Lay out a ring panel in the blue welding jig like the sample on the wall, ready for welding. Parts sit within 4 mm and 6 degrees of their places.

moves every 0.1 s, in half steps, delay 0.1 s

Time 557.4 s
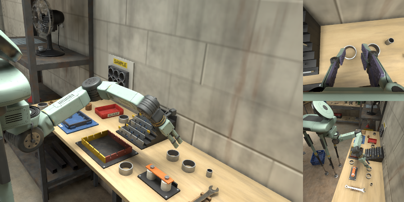C522 R536646500551578536557500418042e439607540

R594502442500506497500
R596504441499508498500
R594516442499508498500
R586532448500508497500
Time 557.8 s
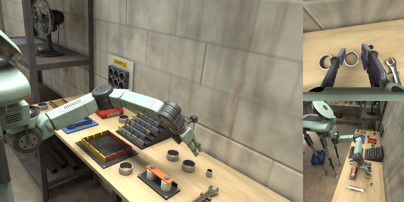C522 R556646487552578533554500416042e454610522

R562552463500506497500
R540562477500506497500
R520542493
hold
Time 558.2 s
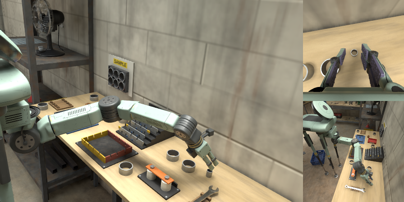C522 R570656478554578532550501413042e462617509

hold
hold
hold
hold
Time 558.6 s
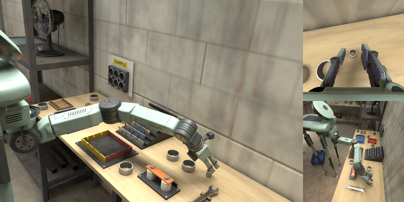C522 R571658478555578531549500413042e462618509

R502514503
R506530505
R508536507
R506530505
